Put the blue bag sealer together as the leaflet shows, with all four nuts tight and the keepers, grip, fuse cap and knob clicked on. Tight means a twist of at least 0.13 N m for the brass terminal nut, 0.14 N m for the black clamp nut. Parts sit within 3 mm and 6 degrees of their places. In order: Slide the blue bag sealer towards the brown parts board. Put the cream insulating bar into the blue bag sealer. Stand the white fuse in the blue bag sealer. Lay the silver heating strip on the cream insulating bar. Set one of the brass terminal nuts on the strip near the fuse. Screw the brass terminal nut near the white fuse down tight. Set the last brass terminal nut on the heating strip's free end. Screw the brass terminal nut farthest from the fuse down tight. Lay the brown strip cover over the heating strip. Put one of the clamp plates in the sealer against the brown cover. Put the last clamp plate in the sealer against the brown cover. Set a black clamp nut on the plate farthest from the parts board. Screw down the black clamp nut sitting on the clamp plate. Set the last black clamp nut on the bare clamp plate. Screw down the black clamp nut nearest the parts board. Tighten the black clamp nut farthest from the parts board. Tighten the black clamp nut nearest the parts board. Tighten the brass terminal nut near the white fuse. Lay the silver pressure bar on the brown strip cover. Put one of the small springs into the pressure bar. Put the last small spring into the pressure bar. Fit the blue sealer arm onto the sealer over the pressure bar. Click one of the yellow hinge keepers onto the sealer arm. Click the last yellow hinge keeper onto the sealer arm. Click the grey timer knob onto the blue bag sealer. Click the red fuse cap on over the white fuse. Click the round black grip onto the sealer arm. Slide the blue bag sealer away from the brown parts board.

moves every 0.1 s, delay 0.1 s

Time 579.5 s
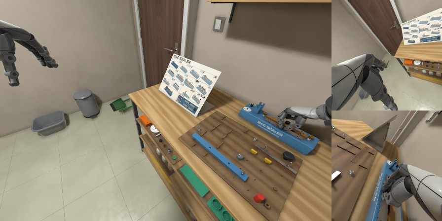C540 R647623368497600503456496590005t517538633i526554634m503564635r489547560e651552261 L403540342500600500495500400104t509510633i525388635m506387635r489387631e351516248

Rt501516494i499495497m505490495
Rt500499500i501500500m502500500
Rm500501500
Ri499500500
Rt500500499i500500499m500501500
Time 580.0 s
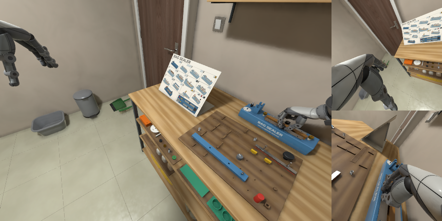C540 R647623368497600503456496590009t516535633i526556634m503565636r489547560e651552261 L403540342500600500495500400104t509510633i525388635m506387635r489387631e351516248

Rm499501500
Rt499496500i500505500m499505500
Rt499493501i499513501m501508500r500498505
Ri500516501m502509500r500497507
Rt500498501i499513500m504508500r500497507
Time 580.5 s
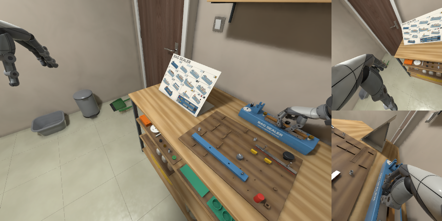C540 R647623368497600503456496590022t515530633i526566635m503570635r489545564e651552261 L403540342500600500495500400104t509510633i525388635m506387635r489387631e351516248

Ri499503500r500499505
Rt500502500i500498500m503502500r500500504
Ri500497501m501497500
Rt500501500m500495500
R499496499
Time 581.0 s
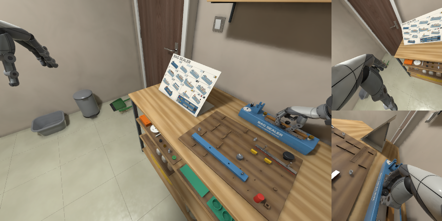C540 R647623368498600503456496590027t515530634i526572635m507574635r489544571e651552261 L403540342500600500495500400104t509510633i525388635m506387635r489387631e351516248

R499490499i500499500
R505486502500499499500
R514485509500497499500
R521488515501495500500
R525493518501494500500
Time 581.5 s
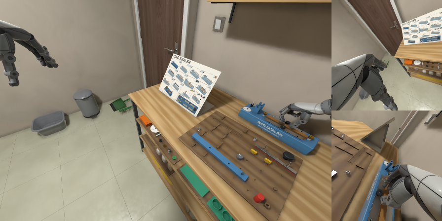C540 R651618371498600503454496588025t515530634i526571635m507571635r489544571e650552263 L403540342500600500495500400104t509510633i525388635m506387635r489387631e351516248

R522499515500495499500
R515503510500497499500
R507503504501498499500
R502501500
hold
